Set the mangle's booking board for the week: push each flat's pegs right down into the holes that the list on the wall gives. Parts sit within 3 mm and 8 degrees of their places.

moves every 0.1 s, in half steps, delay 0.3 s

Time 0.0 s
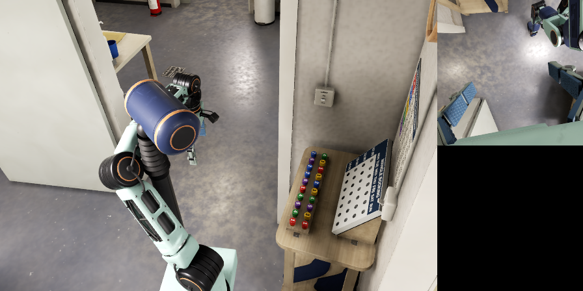C543 R457731490499600500482500402138e418673413

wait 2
B499502500
B497505499
B496507498
B495509498
B494512498
B493514497
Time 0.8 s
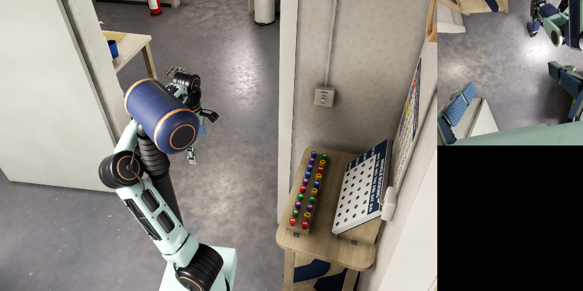C543 R457731492499600500482500402138e418673414

B492516497
B491518497
B490520496
B489522495
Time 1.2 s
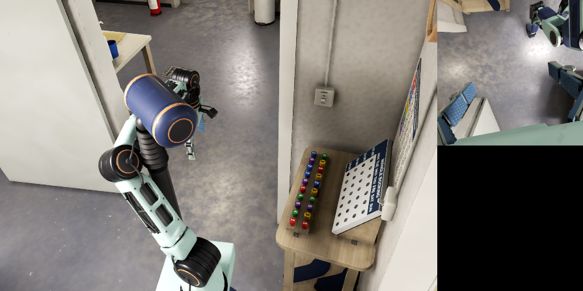C543 R456731498499600500481500402138e417673419

B488524495
B487526495
B486527495
B485529494
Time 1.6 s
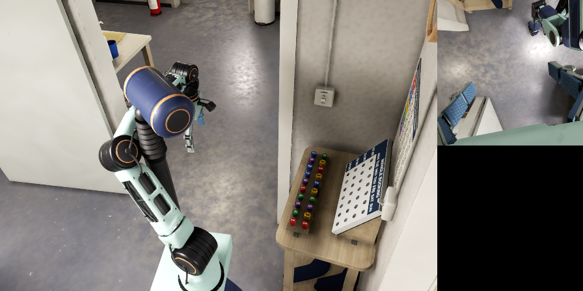C543 R455731507499600500480500402138e414673429

B485531494
B484532493
B483533493
B482535493
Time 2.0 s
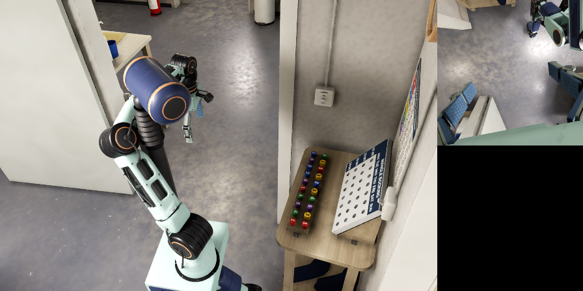C543 R453731520499600500478500402138e411673443

B482536493
B482537493
B481537492
B481538492
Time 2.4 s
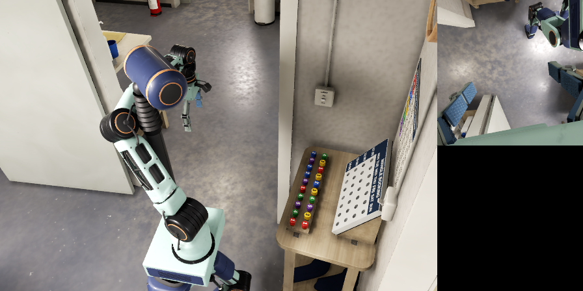C543 R451731537499600500476500403138e408673459

B480539492
B480540492
B480540492
B480540492
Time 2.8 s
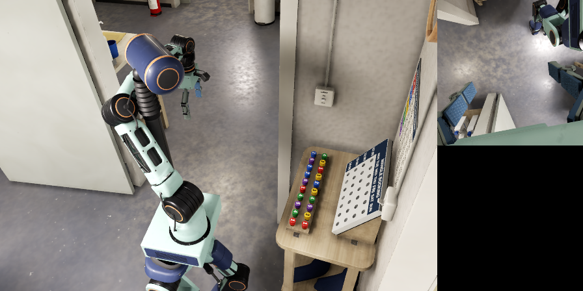C543 R450731554499600500474500404138e405673478

B480540492
B480540492
B480539492
B480539492
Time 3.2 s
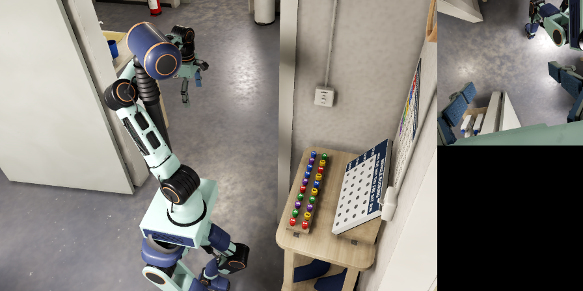C543 R448731574499600500471500404138e401673498

B480539492
B481539492
B481538493
B481537493
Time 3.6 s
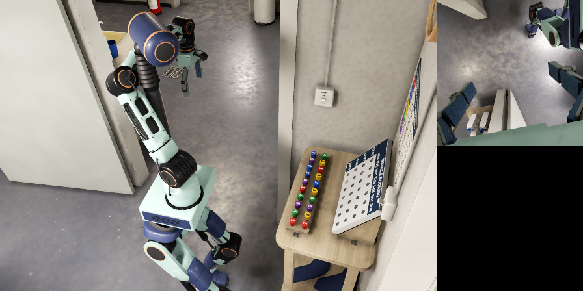C543 R448731592499600501469500405138e399673518

B482536493
B483535493
B483534493
B484532493
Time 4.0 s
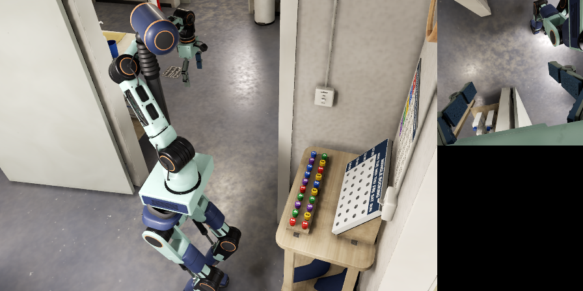C543 R447731610499600500467500406138e397673538

B484531494
B485530494
B486528494
B487526495
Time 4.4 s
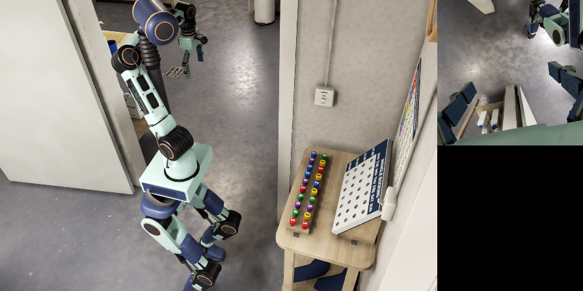C543 R447731626499600500465500406138e396673555

B487524495
B488523495
B490521496
B491519497
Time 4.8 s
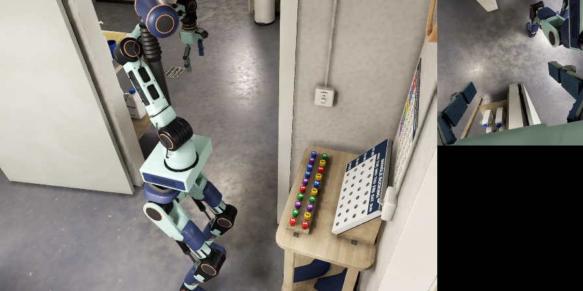C543 R448731639499600500463500407138e395673569

B492516497
B492514497
B494512497
B495510498
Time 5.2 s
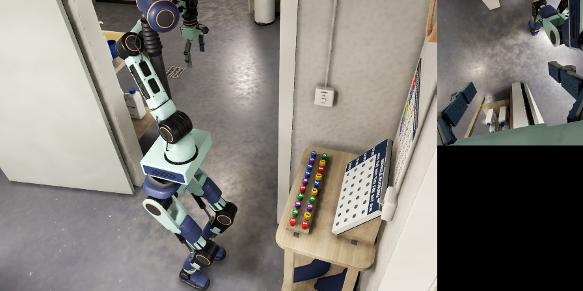C543 R448731649499600500462500407138e394673580

B496507499
B497505499
B499503499
hold
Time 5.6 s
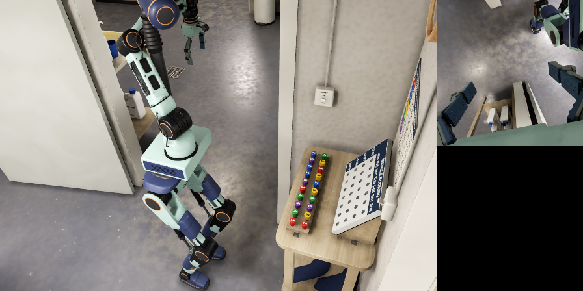C543 R449731654499600500461500408138e394673586

hold
hold
hold
hold
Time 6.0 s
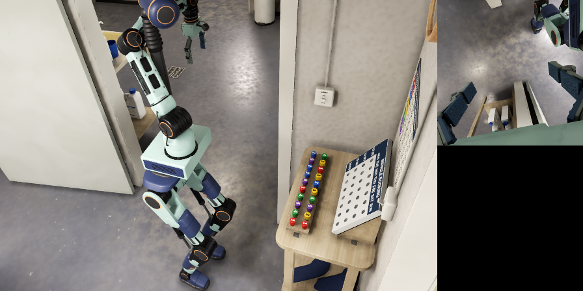C543 R449731655499600500461500408138e394673588

R462480492496502484500
R422460484494506468500
R400448476496508460500
R410446472500508462500
R418442466506508464500
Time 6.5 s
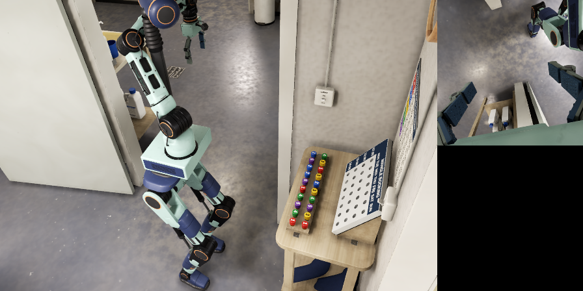C543 R447730655503600499460501408138e391673586

R418440458510508464500
R420438450512508466500
R428438446516510468500
R434438442518510470500
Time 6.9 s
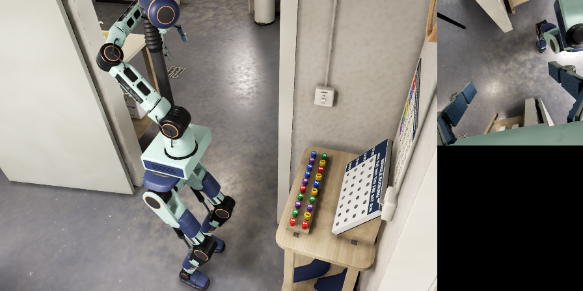C543 R427718649531595500457514411138e371682574

R436436436522510472500
R440438430524510474500
R446440426524510476500
R452442422526510480500
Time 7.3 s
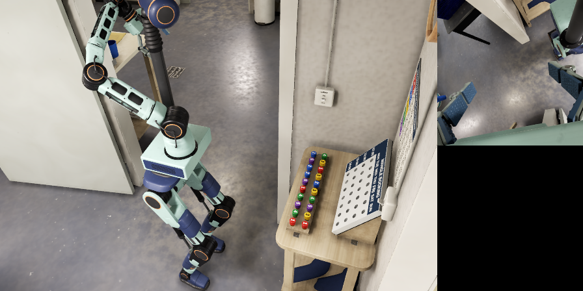C543 R410704637554584508457536417138e357692559

R458444418528512482500e484538436
R464444410530512484500e492530428
R470446408532512484500e502522422
R478448406532514488500e508518426
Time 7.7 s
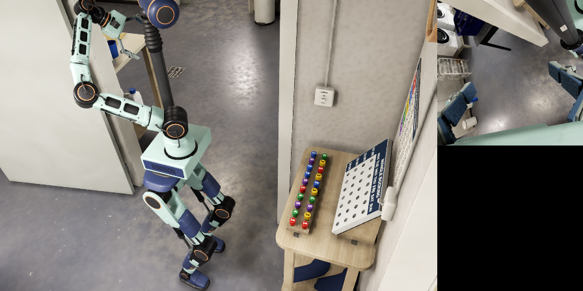C543 R398691621568570520460559430138e349703544

R486450404532514490500e504526440
R494452400534514492500e500532452
R502456400534516494500
R514456400532518498500
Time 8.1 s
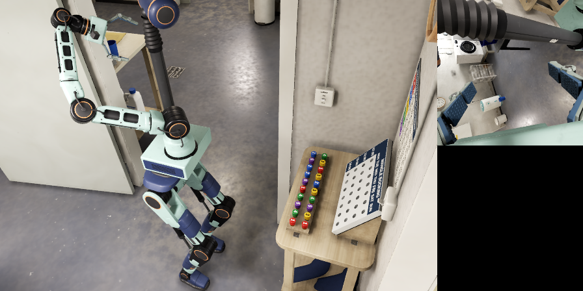C543 R391679601578556529462578450138e349708527

R524458402532518502500
R536460406532520504500
R548462410528524506500e506496486
R562464420526526512500
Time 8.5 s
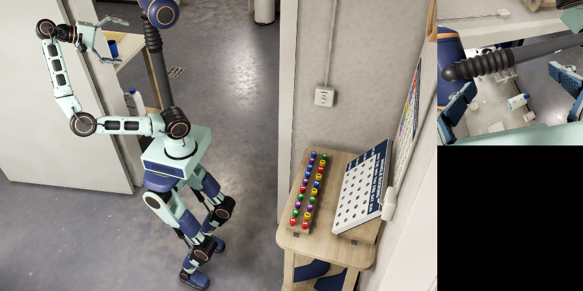C543 R392669579583545533461589476138e349715518

R576464428522526516500
R586468438518526520500
R592472450514526522500
R600478458512526526500
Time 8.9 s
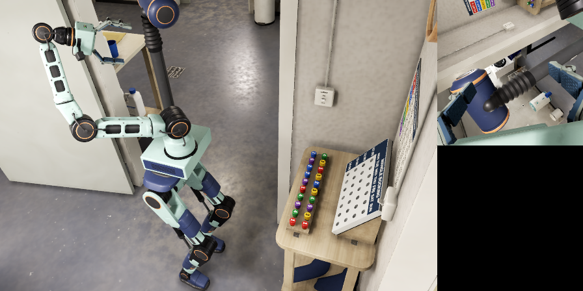C543 R402660559585543530454589504138e351715514

R606486464510524528500
R608492468508522530500e540428522
R606498468506520530500e548428516
R604506468506520530500e554432514
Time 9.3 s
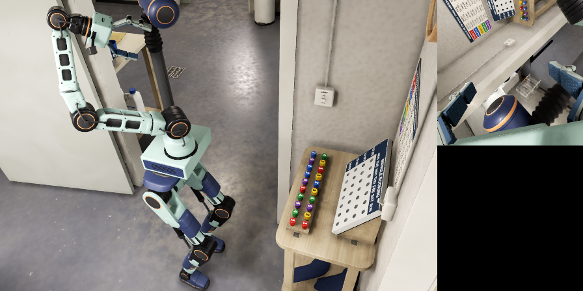C543 R421655547581555520442577524138e355703517

R604514468506518530500e558434514
R604520466508518530500e562438512
R602526464510518532500e568440510
R596534460510516532500e570446508
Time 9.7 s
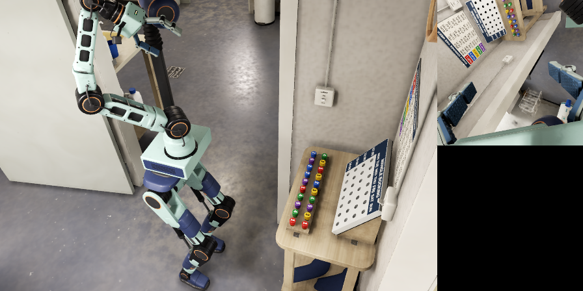C543 R445655540568572512429560538138e366687521

R592540456510516530500e572452508
R588546452510518528500e572458508
R582550448512518528500e574460510
R576554442512520528500e576464512
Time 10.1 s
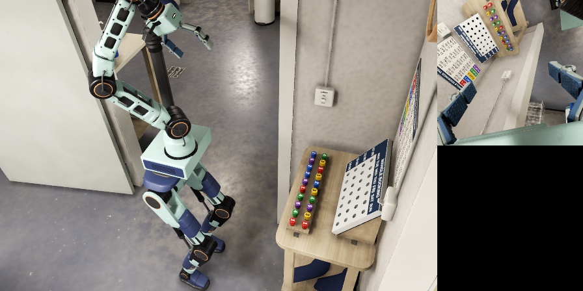C543 R467661532549586511423538551138e382673523

R570558436512522526500e578468514
R562560430512524524500e576474518
R552560424512526520500e578476522
R540552420508526514500e568484514
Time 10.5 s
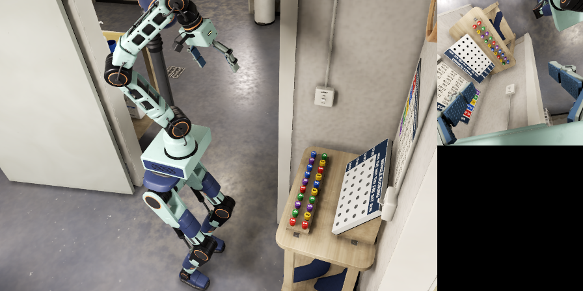C543 R485672520530595514424514564138e399664525

R530546418506526510500e558492502
R518530442502520506500e536496494
R510512474
hold
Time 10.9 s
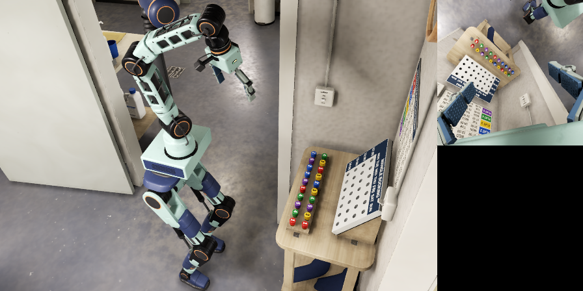C543 R496684504516597518437496578138e416658529

hold
hold
hold
R504498502500496498500
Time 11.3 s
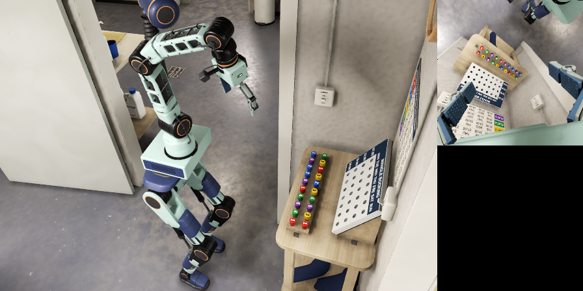C543 R498688497515597518444494583138e421658528

R510498506498490494500e500498506
R518496510496484490500e500498514
R524496514496480486500e500498516
R530494518494474484500e500496516
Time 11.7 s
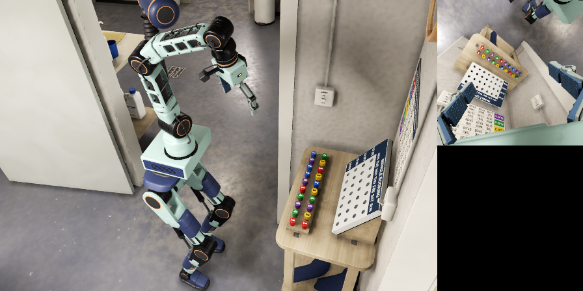C543 R499688497516597518443494582138e421658528

R536494520492468482500e502496520
R542494524492464478500e506496522
R550494524490460476500e508496524
R556494524486458474500e510496524
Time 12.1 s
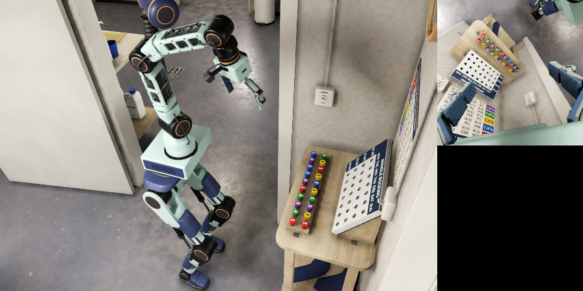C543 R504687500522596517431503572138e421657532

R562498524484456472500e512496524
R566500524484454470500e514498522
R570502520482454468500e518498520
R574506514480454468500e522498518
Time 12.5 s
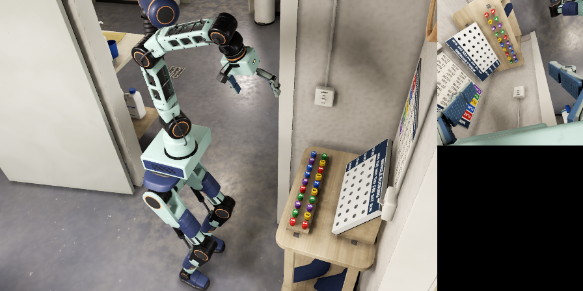C543 R514686505533592518415521548138e423656537

R576508510478454468500e526498514
R578510504476456468500e526498510
R576514496476460466500e526500506
R574516488474464466500
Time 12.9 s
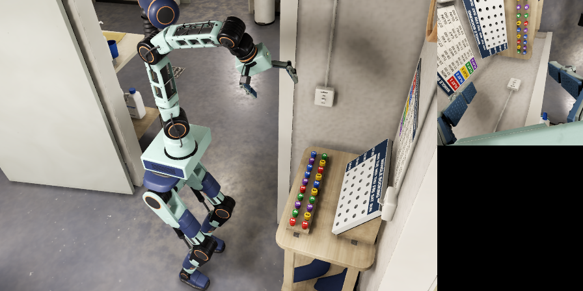C543 R530687509547586521412545512138e428656542

R570518480474468468500
R566518474474470468500
R560520466474476468500e520504488
R552520460474480470500e514504482
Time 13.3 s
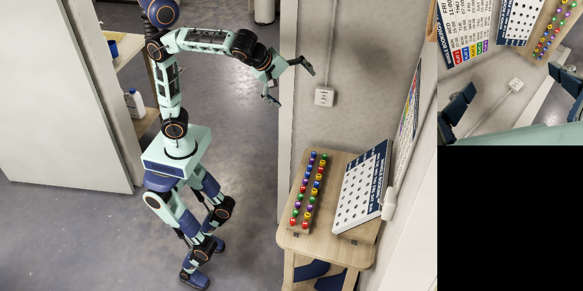C543 R546690508560577523427564476138e435656543

R550520450470482468500e516504478
R544522450474486474500e516504480
R534518454476490478500e514504482
R526516454478494480500e510502482
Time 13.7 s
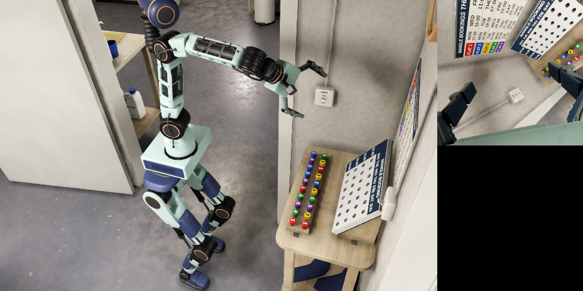C543 R559695502571566523449571451138e441657541

R520516456480496484500e508502484
R516514460484498486500e506504486
R512510466486500488500e504504486
R508508470488500492500e502502488
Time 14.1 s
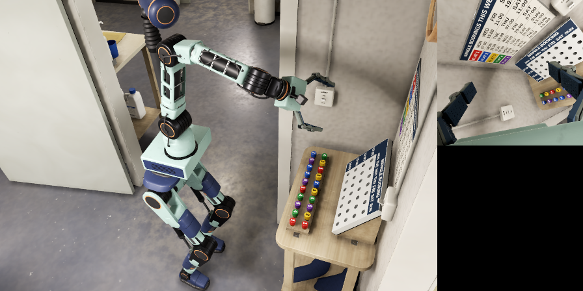C543 R568699491580557518467568434138e444658536

R504506478490500494500
R504506488494500496500
R502502494
R500500498
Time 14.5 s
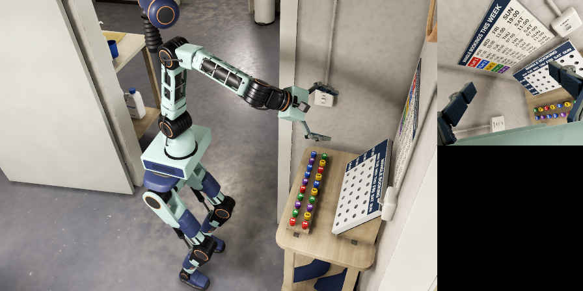C543 R570702483585551513474563427138e446658533

hold
hold
R502504504500502502460
R510520516502506512460
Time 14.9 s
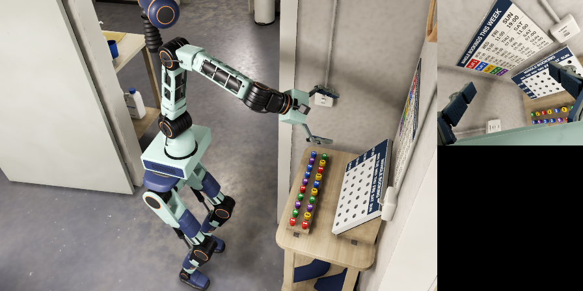C543 R571702481586550512475561425138e446659532

R520534530504510522460
R524544540504512528460
R520546544504514532460
R516542546504516532460
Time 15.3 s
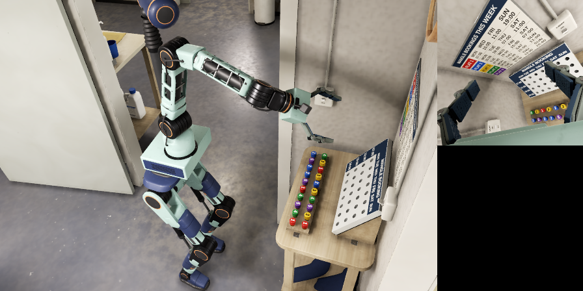C543 R572705483583555510469560426122e446658533

R514540548504516532460
R510538550504514532473
R506534550504514532500
R502530554506516532500
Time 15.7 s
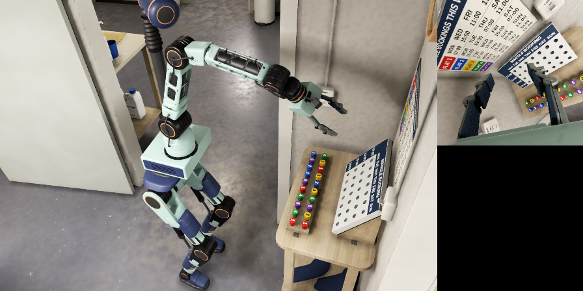C543 R576715493568573504448552432064e451659535

R500528556506516532500
R496524556504516532500
R494520560504514532500
R494514564506514532500
